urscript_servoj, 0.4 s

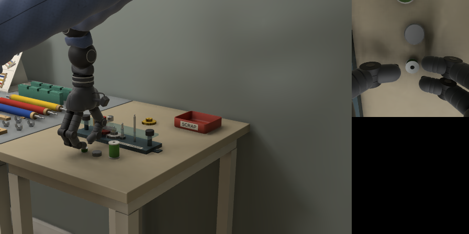R joints 124 31 -122 131 -62 14 -4, 567 -118 21, -1 0 -100, -99 -15 1, 24, tips 0 -24 159, 15 23 160, -15 23 160. Torso joints 547. Base. Camera -244 -1187 506, 72 64 -29, 67 -74 2
servoj([2.1722, 0.5415, -2.1330, 2.2902, -1.0749, 0.2427, -0.0615])
rq_move(214)
set_thumb([0.000, -0.024, 0.159])
set_index([0.015, 0.023, 0.160])
set_middle([-0.015, 0.023, 0.160])
set_torso([0.547])
set_base([0.000, 0.000, 0.0000])

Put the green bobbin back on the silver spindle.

servoj([2.1433, 0.5305, -2.1434, 2.2912, -1.0740, 0.2012, -0.0648])
set_thumb([0.000, -0.024, 0.158])
set_base([0.000, 0.000, 0.0002])
